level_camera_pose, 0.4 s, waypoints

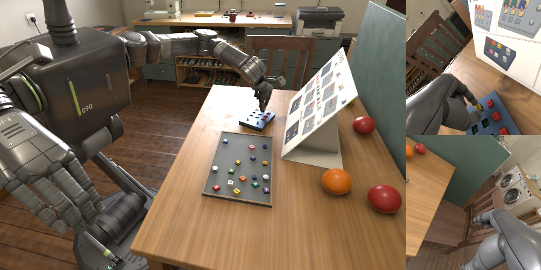R -208 271 228, 0 100 0, 87 0 -50, 96, tips 15 -12 123, 21 106 124, 4 106 125, -13 107 122, -28 104 102. L 237 514 875, 0 100 0, -60 0 -80, 2, tips 15 -35 124, 16 -59 125, 6 -44 73, -10 -40 64, -22 -39 58. Camera 560, -2 60 80, 100 4 0
R448568307500600500587500450096t500500500i500500500m500500500r500500500l500500500 L559629469500600500440500420002t500500500i500500500m500500500r500500500l500500500

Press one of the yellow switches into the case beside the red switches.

L559630469500600500443500418000t500498499i500501500
